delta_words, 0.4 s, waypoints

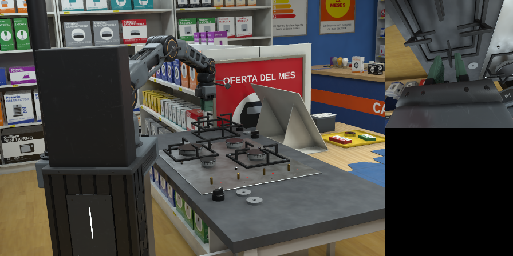R 49 340 1885, 0 100 0, 37 0 -93, 25. Base. Camera 470, -1 22 98, 100 5 0

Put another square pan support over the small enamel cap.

R down 37 away 1 cw 1 B500500500
